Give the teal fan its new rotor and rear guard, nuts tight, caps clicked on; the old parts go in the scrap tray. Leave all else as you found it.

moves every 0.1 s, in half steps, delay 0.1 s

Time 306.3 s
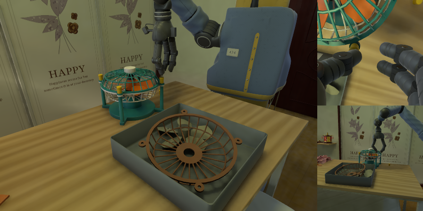C526 R506550440504600507550492586024t500476676i515523678m485522678e477434538

R501526502t500498501
R503530503t500496502
Rt500495503
Rt500493504
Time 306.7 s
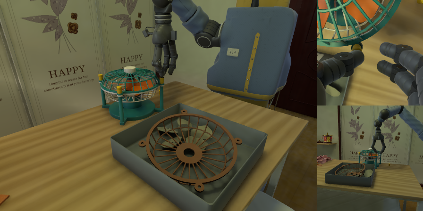C526 R506552439503600505550494586020t500480673i515523678m485522678e475436538

R502526506506500498500t500492505
Rt500491506
R502514506t500490506
R503494507t500489507
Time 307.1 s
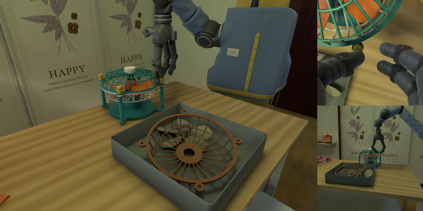C526 R506552439503600505550494586020t500480673i515523678m485522678e475436538

R502478512506498498500t500488506
R501468520504492499500e513482516
R502470537503484500500t500499500e509480531
R504484556501478502500t500505497e501486543
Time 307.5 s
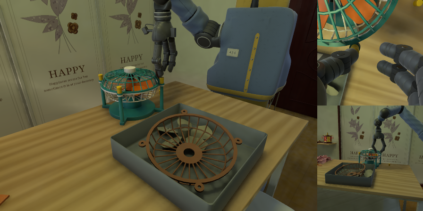C526 R506548441504600507548492587031t500469680i515523678m485522678e477434540

R500504570501470502500t500506496e490498552
R498520581501464502500e484506559
R498536587501462502500t500502499e461532560
R499552588500462503500e444554555
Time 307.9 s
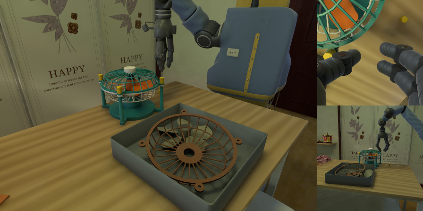C526 R505549455501600508529492595026t500475677i515523678m485522678e476432551

R498570584500464503500e445558547
R499578575500466503500e458550537
R500580567501470502500e464546529
R502578563501474502500e466546528
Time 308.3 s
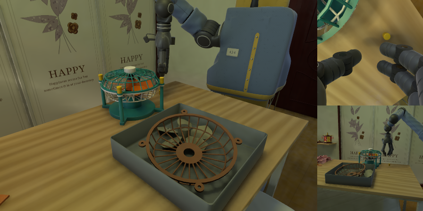C526 R504563472497600507503493600025t500475677i515523678m485522678e466442562

R500568551500478503500e469542519
R501554533500486503500e475534507
R501534514500494500500e484522500
Re490514500
